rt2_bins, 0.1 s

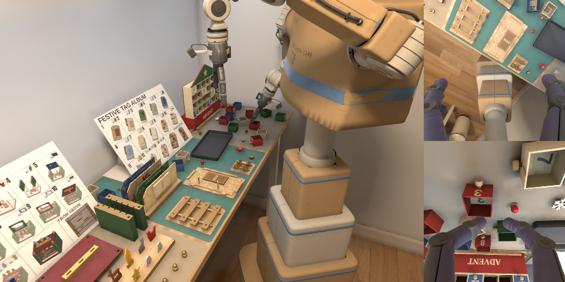R 111 -443 68, 35 -23 -91, 55 83 1, 23, tips 0 -20 146, 0 20 147. L 347 -11 380, 0 0 -100, 0 -100 0, 126, tips 0 75 146, 0 -74 147. Base. Camera 473 807 679, -10 -86 -49, -99 14 -5

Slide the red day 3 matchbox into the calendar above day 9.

0 116 130 126 128 130 128 208 128 128 128 128 128 128 128 128 128 128 128 128 0 128 128 128 128 128 128 128 128 128
